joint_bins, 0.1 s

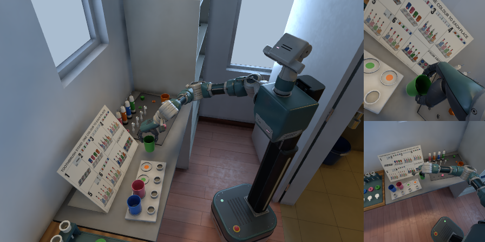R joints 58 42 -54 100 34 -92 65, 615 -197 122, -1 0 -100, 92 -40 0, 49, tips 15 13 124, 24 78 125, 6 76 125, -10 43 56, -22 42 51. Torso joints 714. Base. Camera 749 643 1002, -26 -70 -66, -94 33 2

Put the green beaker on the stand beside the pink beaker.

131 117 125 119 126 130 124 90 128 128 128 128 128 128 128 128 128 128 128 128 128 128 128 128 128 128 128
